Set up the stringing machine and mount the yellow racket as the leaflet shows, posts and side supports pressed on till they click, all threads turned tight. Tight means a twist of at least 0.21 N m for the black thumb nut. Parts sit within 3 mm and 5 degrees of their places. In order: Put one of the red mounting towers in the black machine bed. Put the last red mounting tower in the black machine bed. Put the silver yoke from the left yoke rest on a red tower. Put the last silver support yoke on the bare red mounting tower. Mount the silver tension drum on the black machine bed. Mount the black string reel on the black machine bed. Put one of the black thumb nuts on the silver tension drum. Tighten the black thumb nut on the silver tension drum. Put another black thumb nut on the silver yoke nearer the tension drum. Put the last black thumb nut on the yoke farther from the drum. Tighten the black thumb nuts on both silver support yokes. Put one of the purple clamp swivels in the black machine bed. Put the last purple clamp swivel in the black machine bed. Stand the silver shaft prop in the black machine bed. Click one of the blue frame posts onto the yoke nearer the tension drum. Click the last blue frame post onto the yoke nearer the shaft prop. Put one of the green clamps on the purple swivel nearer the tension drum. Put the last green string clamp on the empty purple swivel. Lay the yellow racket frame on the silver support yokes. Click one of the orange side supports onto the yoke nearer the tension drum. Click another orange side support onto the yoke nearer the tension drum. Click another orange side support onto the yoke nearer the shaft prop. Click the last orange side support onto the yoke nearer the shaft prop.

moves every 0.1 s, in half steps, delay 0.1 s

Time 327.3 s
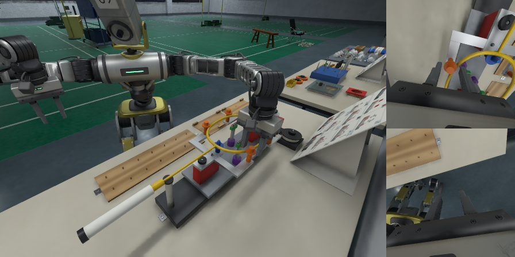C536 R385583371500600500423500436041e322553395 L546597351501600499432501574042e542553422

L498492504500502500500
L495466510500506498500
L485448525500510500500
L469452554500516500500
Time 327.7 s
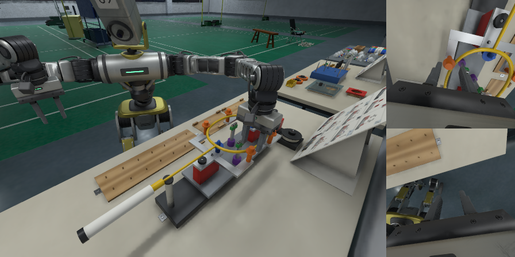C536 R385583371500600500423500436041e322553395 L545592352502600499435502576042e542552423

L458462576500522500500
L452468585502524502500
L451472587502526502500
L451474587502526502500
